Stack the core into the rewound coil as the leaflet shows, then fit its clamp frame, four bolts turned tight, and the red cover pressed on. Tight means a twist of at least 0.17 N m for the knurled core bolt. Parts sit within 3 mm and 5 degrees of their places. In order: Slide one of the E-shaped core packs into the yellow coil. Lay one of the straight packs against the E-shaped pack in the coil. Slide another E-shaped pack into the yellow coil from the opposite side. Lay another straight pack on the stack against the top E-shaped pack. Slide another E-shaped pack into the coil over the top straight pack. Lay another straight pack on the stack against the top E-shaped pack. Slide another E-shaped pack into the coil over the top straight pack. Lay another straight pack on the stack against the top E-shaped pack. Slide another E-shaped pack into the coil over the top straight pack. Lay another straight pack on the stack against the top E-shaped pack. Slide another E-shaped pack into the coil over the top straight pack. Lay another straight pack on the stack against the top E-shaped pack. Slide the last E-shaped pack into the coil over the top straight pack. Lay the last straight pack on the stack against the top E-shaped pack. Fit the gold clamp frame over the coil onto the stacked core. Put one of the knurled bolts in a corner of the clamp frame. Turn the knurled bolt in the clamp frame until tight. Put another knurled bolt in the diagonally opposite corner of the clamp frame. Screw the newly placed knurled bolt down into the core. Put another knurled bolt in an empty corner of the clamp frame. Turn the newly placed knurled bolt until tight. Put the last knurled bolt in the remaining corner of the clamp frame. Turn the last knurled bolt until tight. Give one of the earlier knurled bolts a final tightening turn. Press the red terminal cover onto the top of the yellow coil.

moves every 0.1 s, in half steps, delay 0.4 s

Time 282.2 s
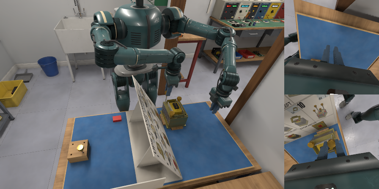C542 R539630401497600500493500600024e471564377 L605648388501600501521501402013e619571458

R498526501
R500520500500500500510
R500510500500500500507
R500504500
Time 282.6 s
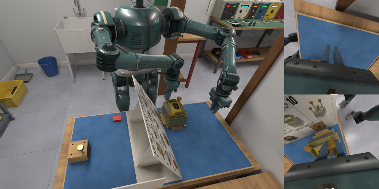C542 R540638401497600500492500600024e471568377 L605648388501600501521501402013e619571458

hold
hold
R500500500500496496500
R500500500498492494481
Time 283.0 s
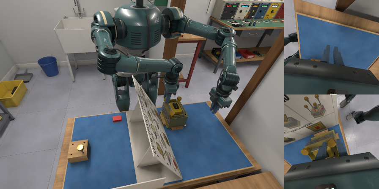C542 R539642401497600500492500600031e471570377 L605648388501600501521501402013e619571458

R500500500500496496500
R499500498499510498500
R499500498500552500500
R499500498500594500500
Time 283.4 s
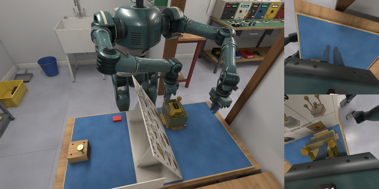C542 R540642401499600499489501599024e470570377 L605648388501600501521501402013e619571458

R499500498500614500500
R500500500500620500500
R500500500500620500500
R500500500500620500500
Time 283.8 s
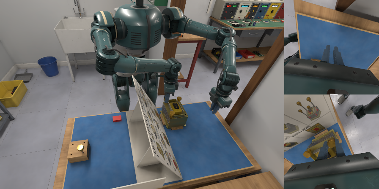C542 R540642401500600499525501597024e470571377 L605648388501600501521501402013e619571458

R500500500499620498500
R500500500499620498500
R500500500500622500500e497502499
R500500500500620500500
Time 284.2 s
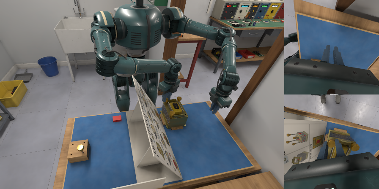C542 R539642401500600499595501531024e470572377 L605648388501600501521501402013e619571458

R500500500500620500500
R500500500499620498500
R500500500500620500500
R502500499500618500500
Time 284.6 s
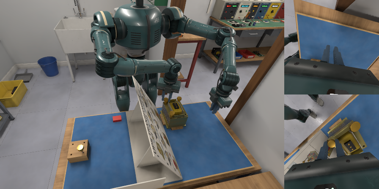C542 R539642401500600499589500455024e469573377 L605648388501600501521501402013e619570458

R502500499500620500500
R502500499500620500500
R501500497498620501500
R501500497498620501500
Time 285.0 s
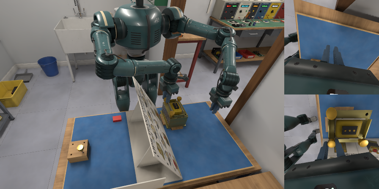C542 R539642401500600500522500402024e469576377 L605648388501600501521501402013e619570458

R501500497498620501500
R501500497498622501500
R501500497498622501500
R501500497498618501500
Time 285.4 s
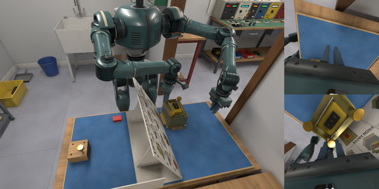C542 R539642401500600500438500421024e468578377 L605648388501600501521501402013e619570458

R501500497498620501500
R498500497498620501500e498508501
R498500497498620501500
R498500497498612501500
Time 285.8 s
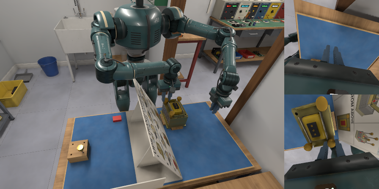C542 R540642401500600500400500499024e468581378 L605648388501600501521501402013e619570458

R498500497498572501500
hold
hold
hold
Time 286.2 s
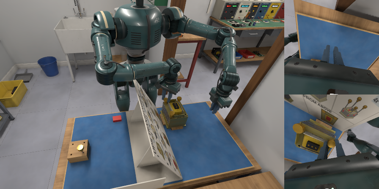C542 R540642401500600500435501576024e467584378 L605648388500600501521501402013e619571458

R498500497498498501510
R498500497498488501507
R499500498500448500500
R501500502501404502500
R501500502501386502500
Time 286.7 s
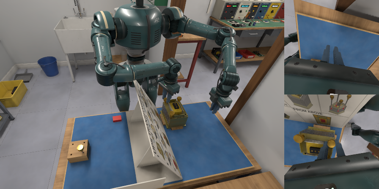C542 R540642401500600499444501583024e467584378 L605648388500600501521501402013e619570458

R501500502500382500500
R500500500500380500500
R500500500500382500500
R500500500500380500500
